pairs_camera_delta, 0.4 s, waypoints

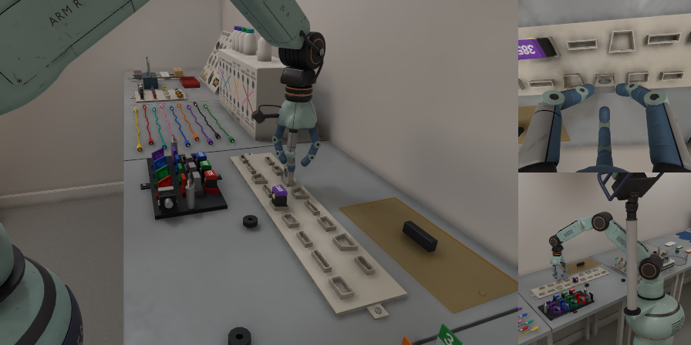R 81 -26 816, -3 90 43, 25 -41 88, 38, tips 0 -26 147, 23 14 146, -24 14 146. Base. Camera 393, 3 -90 -43

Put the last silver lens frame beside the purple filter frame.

position x=-1 y=+12 z=+5 rotation rx=-0.1 ry=+0.8 rz=+0.4 grip=-6 thumb thumb_x=+0 thumb_y=+2 thumb_z=+0 index index_x=-1 index_y=-1 index_z=+1 middle middle_x=+5 middle_y=-3 middle_z=+0 | base forward=+0 left=+0 turn_left=+0.0
